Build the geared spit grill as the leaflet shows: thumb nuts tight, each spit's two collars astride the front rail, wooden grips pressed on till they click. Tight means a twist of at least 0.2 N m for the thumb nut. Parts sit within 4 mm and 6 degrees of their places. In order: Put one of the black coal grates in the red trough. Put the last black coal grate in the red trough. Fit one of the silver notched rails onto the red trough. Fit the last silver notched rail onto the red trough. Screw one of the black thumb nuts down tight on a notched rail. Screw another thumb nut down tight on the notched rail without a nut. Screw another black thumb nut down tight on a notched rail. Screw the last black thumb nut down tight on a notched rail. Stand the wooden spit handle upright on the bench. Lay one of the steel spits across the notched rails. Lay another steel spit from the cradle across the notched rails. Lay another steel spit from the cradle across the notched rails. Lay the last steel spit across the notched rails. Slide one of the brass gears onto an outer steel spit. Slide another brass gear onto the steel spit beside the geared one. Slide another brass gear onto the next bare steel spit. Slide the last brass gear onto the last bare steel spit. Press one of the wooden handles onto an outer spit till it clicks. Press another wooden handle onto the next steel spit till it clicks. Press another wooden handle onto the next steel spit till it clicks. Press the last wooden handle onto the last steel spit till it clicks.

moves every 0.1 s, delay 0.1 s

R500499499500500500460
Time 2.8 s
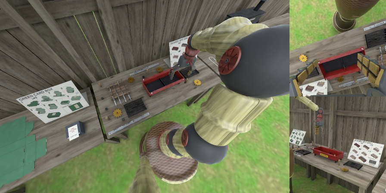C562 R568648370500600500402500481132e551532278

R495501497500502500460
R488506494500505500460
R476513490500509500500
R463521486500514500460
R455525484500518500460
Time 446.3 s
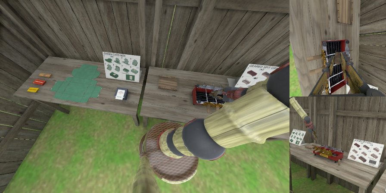C562 R639666338507585553514447583024e569532267

R538511459520501495500
R537516459520501495500
R535520460520500496500
R533525462520500496500
R531530464520500496500
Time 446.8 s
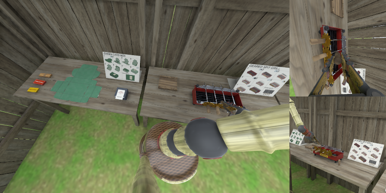C562 R659673318512560579510420559024e591545258

R528533466520501496500
R527535468520501496500
R527536468520500496500
R527536469520500496500
R526534473519501497500
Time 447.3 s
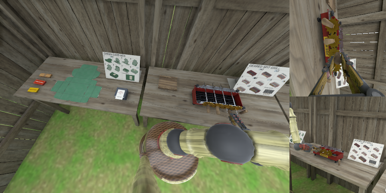C562 R674690300515527595504404527024e622575241

R523530483517501497500
R517522495513501498500
R510511508507500499500
R503502513
R500498509500500500500
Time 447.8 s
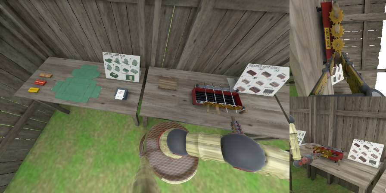C562 R684704293516500599500400500024e636606233

hold
hold
R499499501
hold
hold
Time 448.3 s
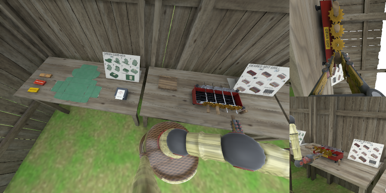C562 R685704295516500599500400500024e637606234

R498498503
R497499504
hold
hold
hold
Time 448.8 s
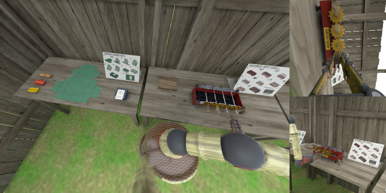C562 R684704296516500599500400500024e637606235

R489497503501501499500
R479497506
R475497507501502500500
R480497506501501500500
R489498508
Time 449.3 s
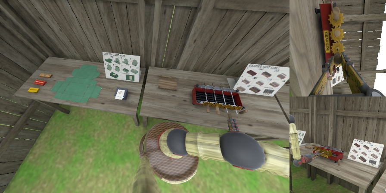C562 R678703297518499598500400499024e635604235

R498499510
R501499511
R501498511
R500498510
R500498509
